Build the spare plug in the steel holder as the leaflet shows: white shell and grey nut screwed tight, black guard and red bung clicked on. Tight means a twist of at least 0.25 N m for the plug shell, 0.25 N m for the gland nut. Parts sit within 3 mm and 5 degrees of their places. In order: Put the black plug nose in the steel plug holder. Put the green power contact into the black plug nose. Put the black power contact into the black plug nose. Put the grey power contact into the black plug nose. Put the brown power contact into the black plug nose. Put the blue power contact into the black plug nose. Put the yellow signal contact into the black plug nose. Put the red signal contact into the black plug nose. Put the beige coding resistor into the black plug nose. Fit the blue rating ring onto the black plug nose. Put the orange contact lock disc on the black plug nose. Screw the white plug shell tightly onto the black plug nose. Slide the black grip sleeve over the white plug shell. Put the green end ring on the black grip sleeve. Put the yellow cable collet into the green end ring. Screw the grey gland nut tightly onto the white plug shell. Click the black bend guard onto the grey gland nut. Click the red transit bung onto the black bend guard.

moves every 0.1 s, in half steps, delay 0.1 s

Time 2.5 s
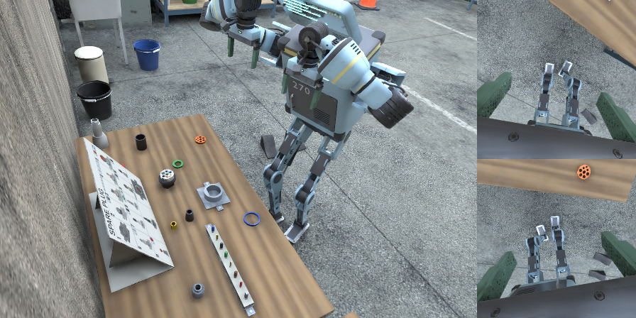C542 R513633532500600499428501570110e482615593 L559640479500600500429500570110e621620447

B553527449
B556528445
B557528445
B555527447
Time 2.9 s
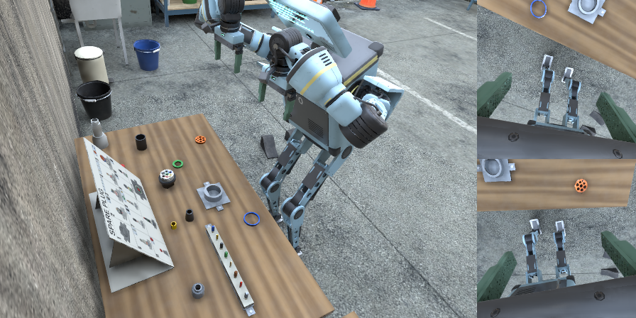C542 R499633522500600499440500580110e478615588 L536640463500600501441500581110e594620423

B551526450
B545523455
B538519463
B528515472
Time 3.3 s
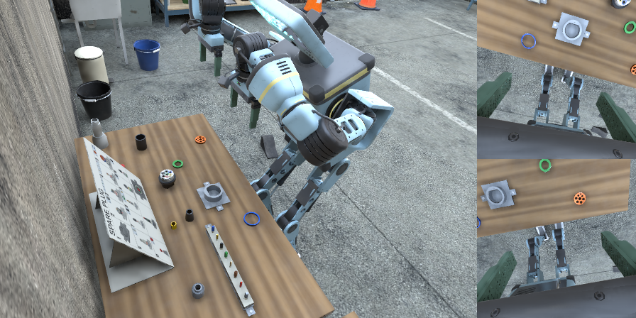C542 R484634516500600500453500588110e473615584 L512641452501600501453500589110e562620404

B517510482
B507504493
hold
hold
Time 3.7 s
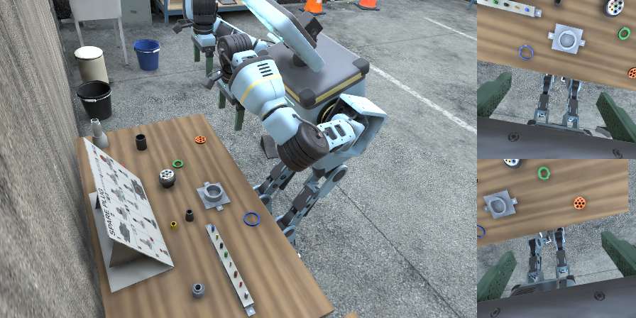C542 R480633515500600500457500590110e471615583 L505641449501600501458500591110e549620398

hold
hold
hold
hold
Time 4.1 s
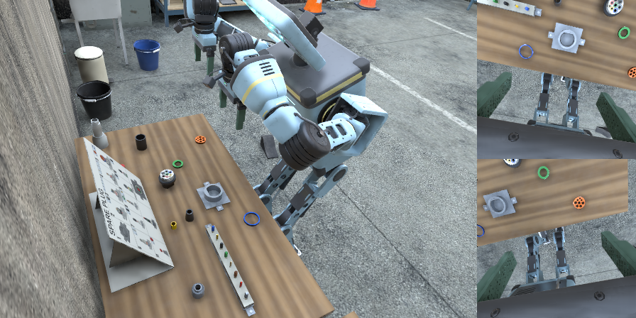C542 R480633515500600499456500590110e471615583 L505640450501600501457500590110e550620398

hold
R493514491e502496501 L507512488e516498487
R486532477500500500494e503492497 L515526469e537496472
R476554458e504488491 L525544448e563496456
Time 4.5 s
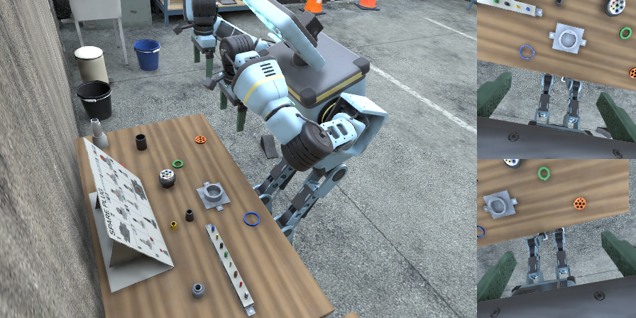C542 R479636514500600499457501590110e472615583 L506642448500600500457500590110e551620397

R468570446500500500490e501488481 L536560432e585496450
R463580442e493506469 L539568425e591502450
R463584442500500500495e486526460 L539572425e583522454
R462586444 L538572427
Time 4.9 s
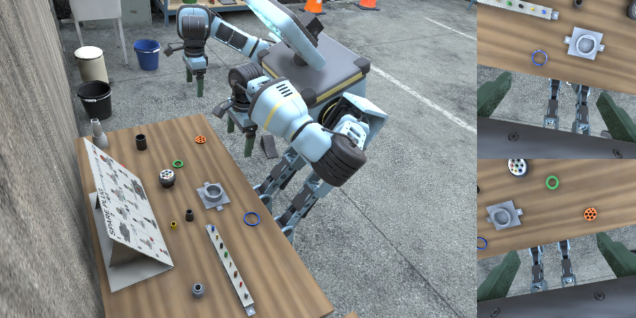C542 R472651502500600500457500590094e471614579 L514656434500600501457500590110e568619386

R462584444499500502496 L535574428
R465586443 L535576428
R466586445499500502495 L537576431
R466588445 L536578432
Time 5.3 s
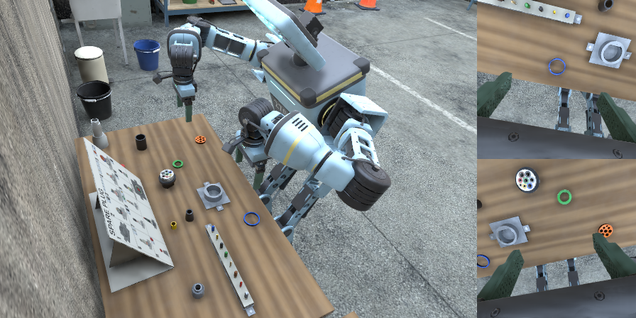C542 R464670490500600500457500590085e468622568 L522672418500600501457499590110e584630378

R467590448500500500495e497544449 L532580435
R468590451e500542446 L528586440497500501500
R468590451500500500496e504546448 L525586450
R469594453e506548447 L517570468
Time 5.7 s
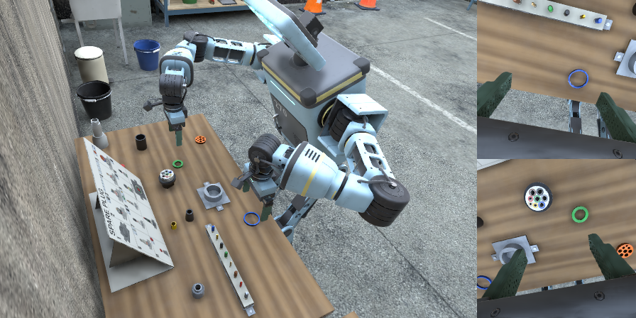C542 R456690479500600501457500590076e467632556 L529691404500600500458500591110e598640375

R472596456497500501495e508554449 L509548484500500500500
R476596462 L502524494
R480592470
R488574482500500500500
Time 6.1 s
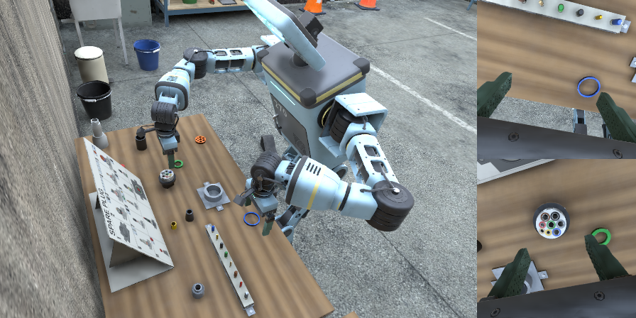C542 R451711469500600500457500590071e469644545 L531699401500600500458500591110e603644374

R495550491
R499524497
R501508498499500502497
hold
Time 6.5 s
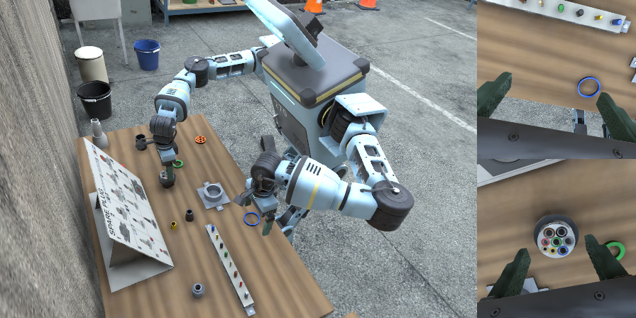C542 R449720468500600500456500590070e471651541 L531699401500600500458500591110e603644374

hold
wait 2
R497516501501502498496
R497530501
R498536499500500500494
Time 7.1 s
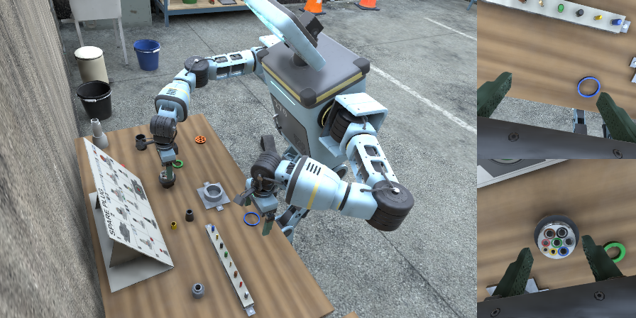C542 R449721468500600500457500590064e471652540 L531699401500600500458500591110e603644374

R498528499
R500516500
hold
hold
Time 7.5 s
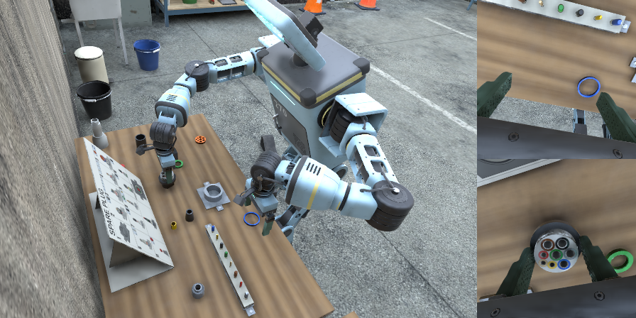C542 R449727468500600500457500590058e472655539 L531699401500600500458500591110e603644374

R500500500500500500495
hold
R500500500500500500495
hold
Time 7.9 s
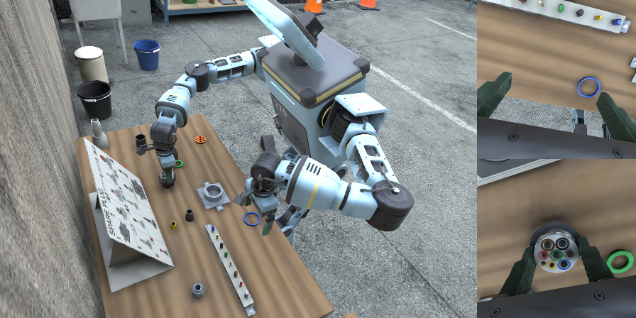C542 R449727468500600500457500590053e472655539 L531699401500600500458500591110e603644374

R500500500500500500495
hold
R500500500500500500495
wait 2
R500488500
R505476498500504500500
R520462493500532500500
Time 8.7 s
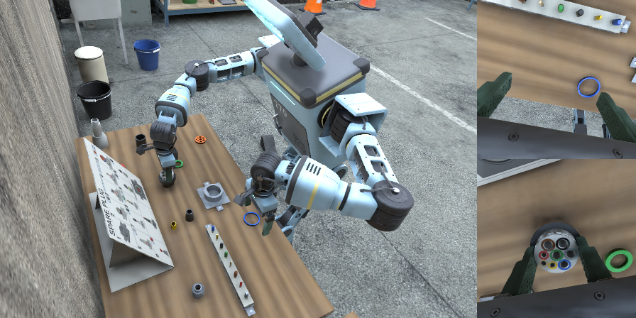C542 R449726468500600500457500590051e471655540 L531699401500600500458500591110e603644374

R537458489500560500500
R554460485500576500500
R563470482500580500500
R568478480499582502500e503476486
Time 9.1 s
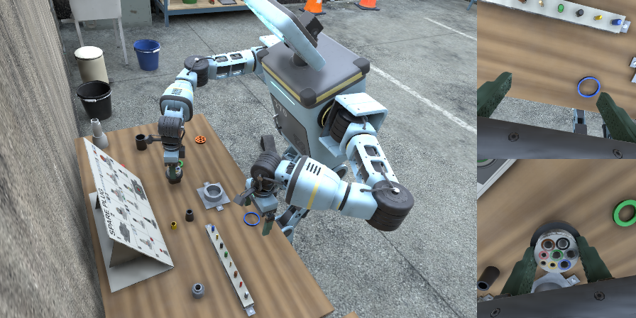C542 R458718465500600500501500600051e471650540 L531699401500600500458500591110e603644374

R571482479500582500500
R571484479500582500500
R571488479500584500500
R570490481500584500500
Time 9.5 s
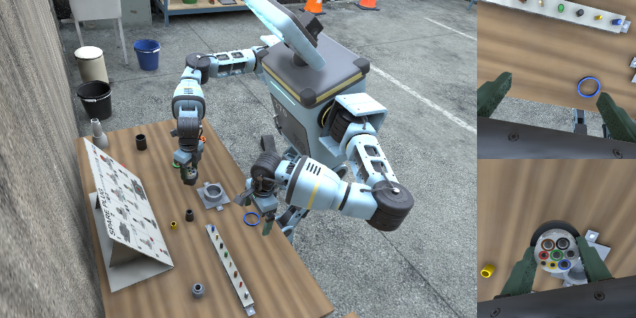C542 R474714460500600500559500581051e472646537 L531699401500600500458500591110e603644374

R573492480500582500500
R571494479500582500500
R566500481500576500500
R551506486500560500500
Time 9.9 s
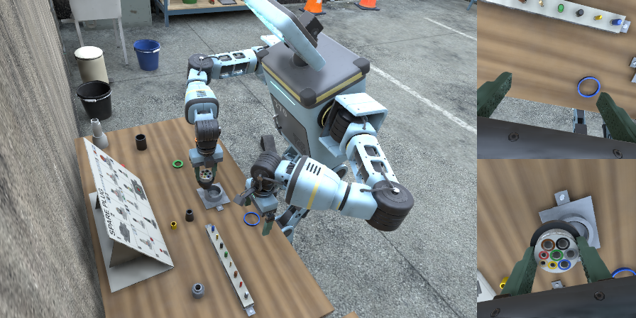C542 R489713456500600500595500531051e475644531 L531699401500600500458500591110e603644374

R532508491500540500500
R514506497500520500500
hold
hold
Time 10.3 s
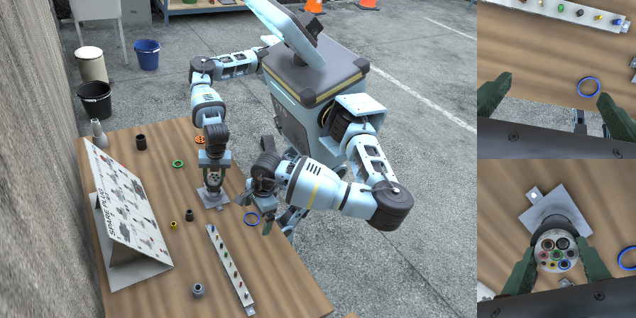C542 R495714454500600500600500507051e477645528 L531699401500600500458500591110e603644374

hold
R500510500e501498498
R500522500500498500500
R502526501
R502522501
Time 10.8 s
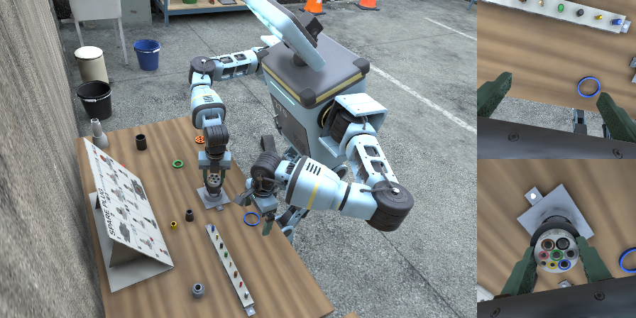C542 R495717455500600500600500507051e477645528 L531699401500600500458500591110e603644374

R500524500
R500526500
R500526500
R500522500
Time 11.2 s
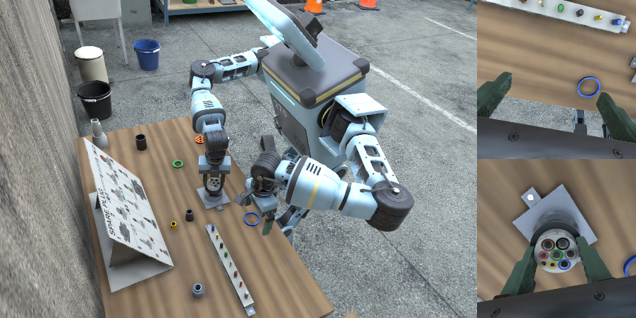C542 R495722455500600500600500508051e477648527 L531699401500600500458500591110e603644374

R500512500
hold
R501502498
hold
R501502498500500500510
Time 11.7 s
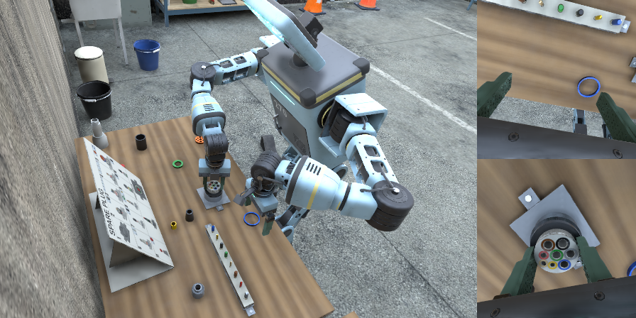C542 R495725455500600500600500507051e478650527 L531699401500600500458500591110e603644374

R501502498500500500508
R500502500
hold
hold
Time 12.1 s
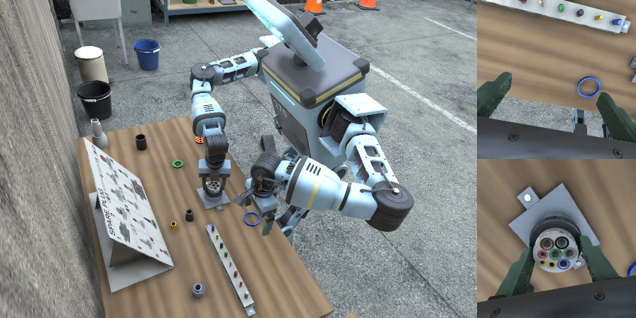C542 R495726454500600500600500507059e478650527 L531699401500600500458500591110e603644374

hold
hold
R500474500 L490508494500500500491
R498450506500496500500 L478516485500500500469e480496501
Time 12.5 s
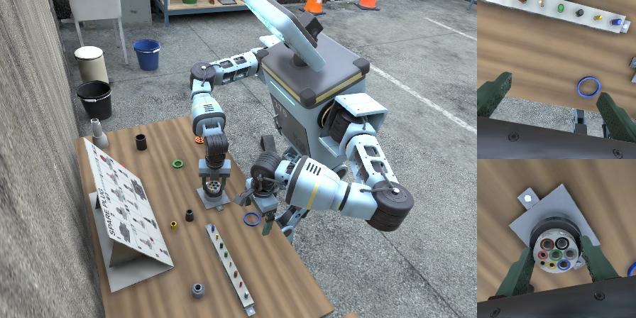C542 R495725455500600500600500507059e478650527 L530699401500600500458500591110e603644374

R487446532500480500500 L463530474
R477456562500462500500 L449538466500498500464
R466464583500450500500 L443546464
R464472593501446498500 L443548464500498500469
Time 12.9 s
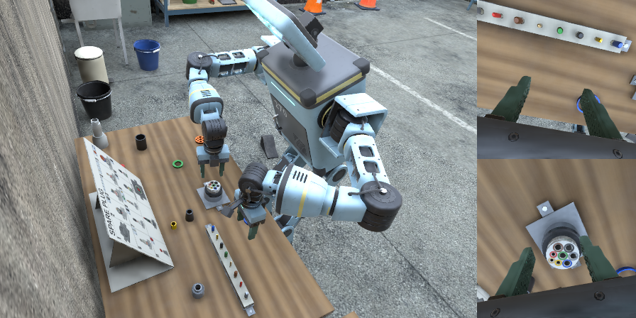C542 R492714464499600500596501527059e473644534 L521707395500600500457500590058e597644374

R462476599501446498500 L447552466
R462480599500446500500e475476604 L453554468499498502483
R462482599500444500500e483482601 L468546478
R464482600503444499500e489488601 L483532489
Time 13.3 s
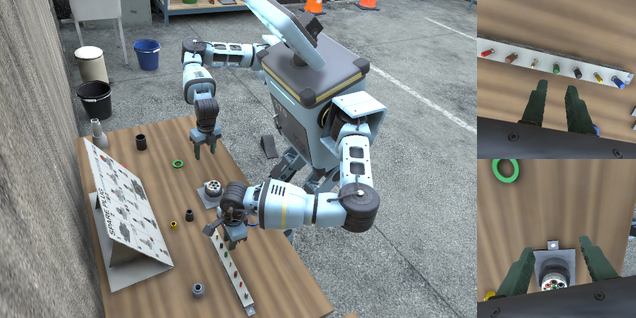C542 R484709485499600499577501564059e466639556 L510718388500600500456500590024e586649376

R463484602503446499500e497492604 L495516496
R464482600500446500500e505494605 L498502499
R463484602500446500500e512496608
R463486602503444499500e519500609
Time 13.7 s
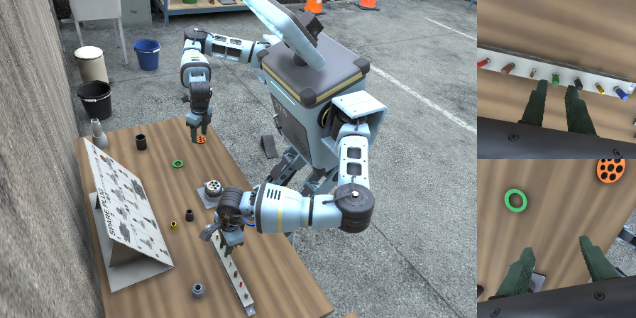C542 R476705507500600499545501589059e465637580 L509721387500600500456500590024e584650376

R462486599503444499500e526498601
R462488599503444499500e533498600
R463488602502446501500
R463488602500446500500
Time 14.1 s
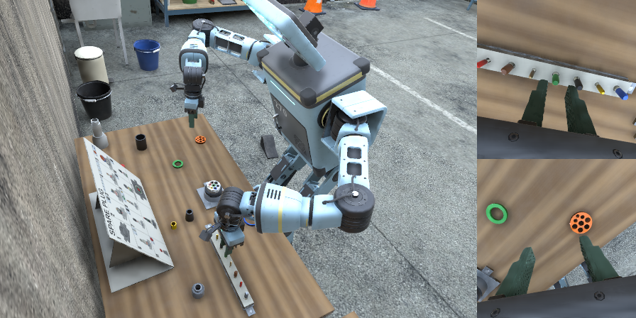C542 R468702529500600500504500600059e471637603 L509721387500600500456500590024e584650376

R464488600501446498500
R466488594503448499500 L500500500
R473492573502458501500
R481494546500472500500
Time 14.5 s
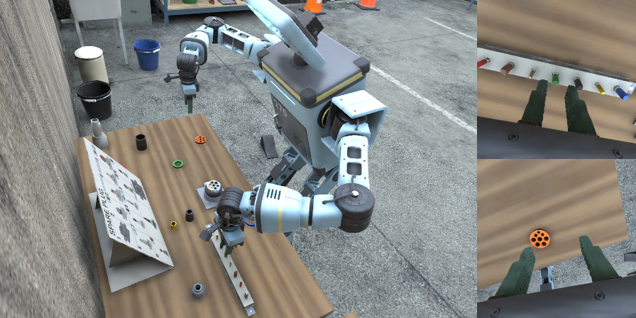C542 R460700551500600500466500594059e482639623 L509721387500600500456500590024e584650376

R491496522500486500500
hold
hold
hold
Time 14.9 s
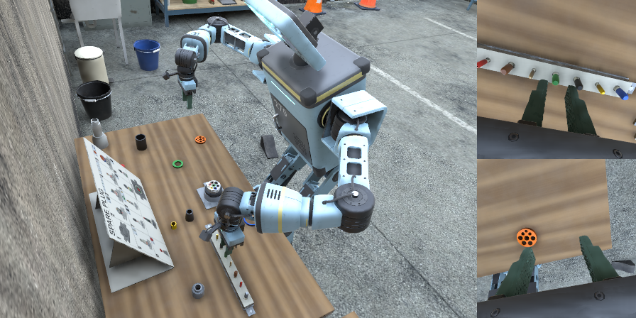C542 R459699555500600499457500590059e486640627 L509721387500600500456500590024e584650376

L502516501500500500497
L502532501
R500502500 L502536501500500500497
L502530501500500500497
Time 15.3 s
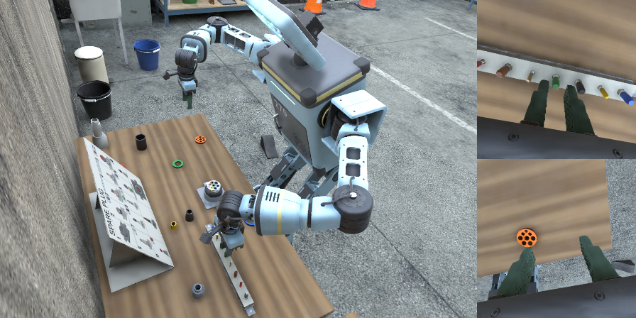C542 R459699555500600500458500591059e486640627 L510725387500600500456500590020e584651376

L503518499500500500497
L500506500500500500497
hold
L500500500500500500497
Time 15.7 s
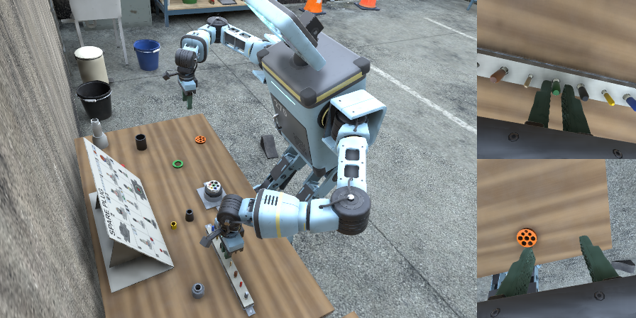C542 R459699555500600500458500591059e486640627 L510729387500600500456500590015e583653377

hold
L500500500500500500497
hold
L500500500500500500497
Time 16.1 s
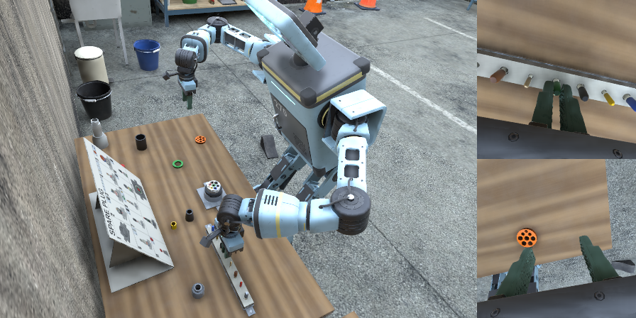C542 R459699555500600500458500591059e486640627 L510729387500600500456500590010e583653377

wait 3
L500474500
L500448504
L495434528e496470499
L488434556
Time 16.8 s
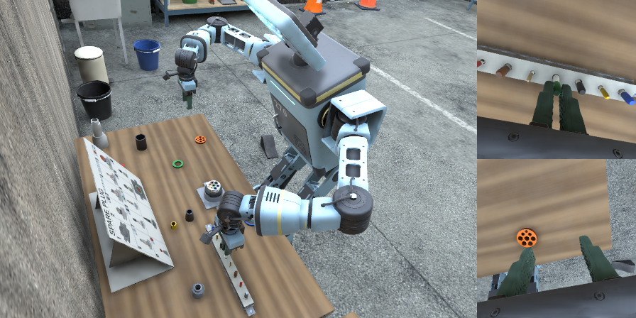C542 R459699555500600500458500591059e486640627 L510723387500600500456500590009e584651376

L482442581
L482456594
L480468602
L480476604e442486520
